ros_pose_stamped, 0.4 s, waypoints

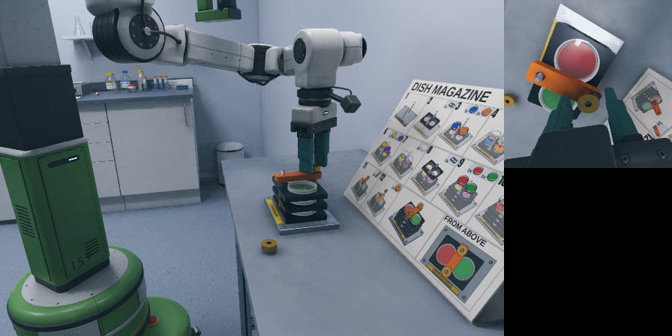R 682 125 112, 0 0 -100, 22 98 0, 44. Base. Camera 922 -524 333, -49 81 -31, 86 50 -4
pose: {position: {x: 0.6821, y: 0.1246, z: 0.1117}, orientation: {x: -0.110, y: -0.994, z: 0.001, w: 0.002}}
gripper: {position: 0.0438}
base: {forward: 0.0000, left: 0.0000, turn_left: 0.000}

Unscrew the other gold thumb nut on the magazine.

pose: {position: {x: 0.6821, y: 0.1248, z: 0.1110}, orientation: {x: -0.110, y: -0.994, z: 0.001, w: 0.001}}
gripper: {position: 0.0168}
